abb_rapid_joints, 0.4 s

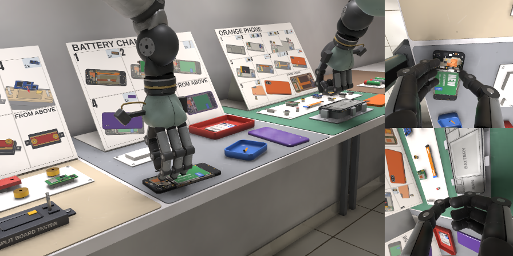R joints 76 63 -97 123 -60 -43 -40, 518 -290 93, 50 -6 -87, -87 -1 -50, 0, tips 0 0 145, 23 11 108, 0 11 108, -23 11 108. L joints 85 61 -113 122 -67 -17 -30, 385 297 35, 1 1 -100, 100 4 1, 42, tips 0 29 145, 23 -26 146, 0 -31 147, -23 -27 146. Torso joints 793. Camera -276 615 318, 83 -48 -27, -51 -86 -6
T_ROB_R: MoveAbsJ [76.0,62.9,-97.2,122.6,-60.0,-42.7,-40.0], vmax, fine, tool0;
T_ROB_R: g_MoveTo 0.0;
T_ROB_R: Set_thumb [0.0,-0.4,145.3];
T_ROB_R: Set_index [23.0,11.1,108.0];
T_ROB_R: Set_middle [0.0,11.2,108.3];
T_ROB_R: Set_ring [-23.0,11.1,108.0];
T_ROB_L: MoveAbsJ [84.6,61.1,-112.9,121.7,-67.4,-17.4,-29.7], vmax, fine, tool0;
T_ROB_L: g_MoveTo 42.3;
T_ROB_L: Set_thumb [0.0,29.0,144.7];
T_ROB_L: Set_index [23.0,-25.6,145.7];
T_ROB_L: Set_middle [0.0,-30.9,146.8];
T_ROB_L: Set_ring [-23.0,-27.0,145.9];
Set_torso [792.9];

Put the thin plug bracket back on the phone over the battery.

T_ROB_R: MoveAbsJ [76.0,62.9,-97.3,122.6,-59.9,-42.7,-40.0], vmax, fine, tool0;
T_ROB_R: Set_thumb [0.0,-0.2,145.4];
T_ROB_R: Set_index [23.0,10.6,107.9];
T_ROB_R: Set_middle [0.0,12.0,108.3];
T_ROB_R: Set_ring [-23.0,10.6,107.9];
T_ROB_L: MoveAbsJ [83.3,61.1,-112.5,120.7,-66.6,-16.9,-31.1], vmax, fine, tool0;
T_ROB_L: g_MoveTo 27.4;
T_ROB_L: Set_thumb [0.0,24.3,143.0];
T_ROB_L: Set_index [23.0,-25.3,145.6];
T_ROB_L: Set_middle [0.0,-26.0,145.8];
T_ROB_L: Set_ring [-23.0,-26.7,145.8];
